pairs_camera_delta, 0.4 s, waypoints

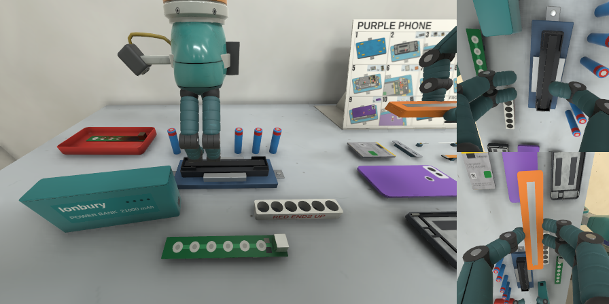R 263 -58 179, -1 79 61, 2 61 -79, 18, tips 0 -17 145, 12 18 146, -12 18 146. L -31 -10 238, 0 80 59, -2 -59 80, 37, tips 0 28 130, 12 -27 131, -12 -27 131. Base. Head 0 38. Camera 236, 0 -79 -62

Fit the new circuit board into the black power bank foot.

R: position x=+0 y=+0 z=+0 grip=-15 thumb thumb_x=+0 thumb_y=+31 thumb_z=-18 index index_x=+0 index_y=-24 index_z=-11 middle middle_x=+0 middle_y=-24 middle_z=-11 | L: position x=+29 y=+78 z=-43 rotation rx=+0.0 ry=+0.2 rz=-0.2 grip=-1 thumb thumb_x=+0 thumb_y=+0 thumb_z=+0 index index_x=+0 index_y=+0 index_z=+0 middle middle_x=+0 middle_y=+0 middle_z=+0 | base forward=+0 left=+0 turn_left=+0.0
